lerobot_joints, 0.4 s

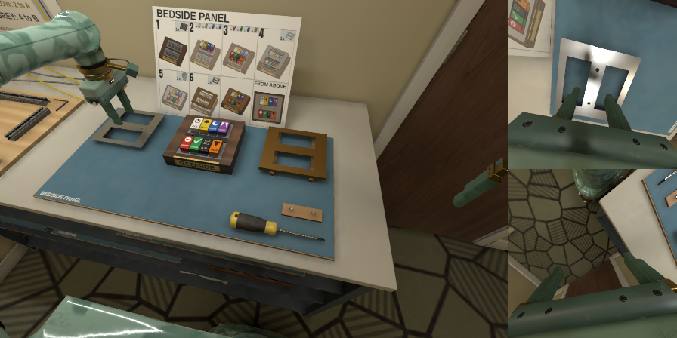R joints 130 75 -114 128 -115 109 -141, 378 -329 164, 0 1 -100, 40 92 1, 110. L joints 100 50 -103 51 128 -96 119, 584 491 68, 0 0 -100, -100 0 0, 46. Torso joints 295. Base. Head 12 52. Camera 157 15 473, 60 13 -79, 21 -98 0
{"right_j1.pos": 129.7, "right_j2.pos": 75.3, "right_j3.pos": -113.9, "right_j4.pos": 127.7, "right_j5.pos": -115.2, "right_j6.pos": 108.9, "right_j7.pos": -140.8, "right_grip.pos": 100, "left_j1.pos": 99.9, "left_j2.pos": 50.2, "left_j3.pos": -103.5, "left_j4.pos": 51.2, "left_j5.pos": 127.5, "left_j6.pos": -96.1, "left_j7.pos": 119.2, "left_grip.pos": 42, "t1.pos": 294.9, "forward.pos": 0.0, "left.pos": 0.0, "turn_left.pos": 0.0, "pan.pos": 11.9, "tilt.pos": 52.0}

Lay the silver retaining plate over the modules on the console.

{"right_j1.pos": 129.8, "right_j2.pos": 75.3, "right_j3.pos": -113.9, "right_j4.pos": 127.8, "right_j5.pos": -115.2, "right_j6.pos": 108.9, "right_j7.pos": -140.9, "right_grip.pos": 100, "left_j1.pos": 97.7, "left_j2.pos": 49.1, "left_j3.pos": -104.3, "left_j4.pos": 49.5, "left_j5.pos": 127.4, "left_j6.pos": -93.4, "left_j7.pos": 117.3, "left_grip.pos": 42, "t1.pos": 294.6, "forward.pos": 0.0, "left.pos": -0.1, "turn_left.pos": 0.0, "pan.pos": 11.9, "tilt.pos": 52.0}
